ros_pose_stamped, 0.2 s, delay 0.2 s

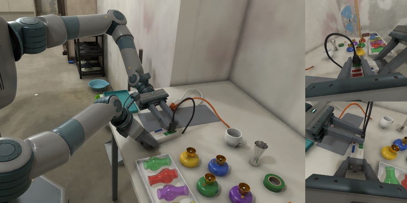R 552 332 17, 30 60 -74, 90 -44 0, 50. L 594 408 63, 87 -42 -26, -44 -90 -1, 34. Camera 901 -348 648, -40 76 -52, 86 50 8
right_pose: {position: {x: 0.5524, y: 0.3321, z: 0.0175}, orientation: {x: -0.792, y: -0.495, z: -0.304, w: 0.188}}
right_gripper: {position: 0.0495}
left_pose: {position: {x: 0.5939, y: 0.4079, z: 0.0634}, orientation: {x: 0.773, y: -0.185, z: 0.593, w: 0.132}}
left_gripper: {position: 0.0337}

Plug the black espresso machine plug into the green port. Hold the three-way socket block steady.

right_pose: {position: {x: 0.5528, y: 0.3320, z: 0.0163}, orientation: {x: -0.791, y: -0.494, z: -0.306, w: 0.190}}
right_gripper: {position: 0.0395}
left_pose: {position: {x: 0.5943, y: 0.4082, z: 0.0493}, orientation: {x: 0.773, y: -0.185, z: 0.592, w: 0.131}}
left_gripper: {position: 0.0000}
